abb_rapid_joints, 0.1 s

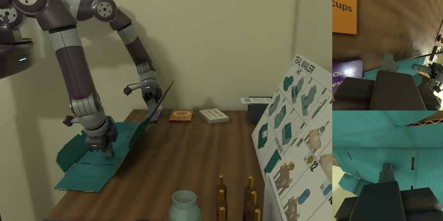R joints -6 70 14 87 -101 -31 109, 451 -37 815, 1 51 -86, 0 -86 -51, 0. L joints 21 89 -11 77 -116 -50 107, 543 215 836, 23 -65 -73, -3 -75 66, 0. Torso joints 805. Base. Camera 768 -846 1225, -16 94 -31, 99 15 -4
T_ROB_R: MoveAbsJ [-5.5,69.8,13.6,86.6,-100.5,-30.9,109.2], vmax, fine, tool0;
T_ROB_R: g_MoveTo 0.0;
T_ROB_L: MoveAbsJ [21.4,89.4,-11.4,77.3,-115.7,-49.6,107.3], vmax, fine, tool0;
T_ROB_L: g_MoveTo 0.0;
Set_torso [805.3];
Set_base [0.0,0.0,0.0];

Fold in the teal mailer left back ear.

T_ROB_R: MoveAbsJ [-6.0,71.4,13.7,85.3,-99.9,-30.2,109.0], vmax, fine, tool0;
T_ROB_L: MoveAbsJ [17.4,91.5,-11.9,73.1,-114.6,-49.0,111.3], vmax, fine, tool0;
Set_torso [804.2];
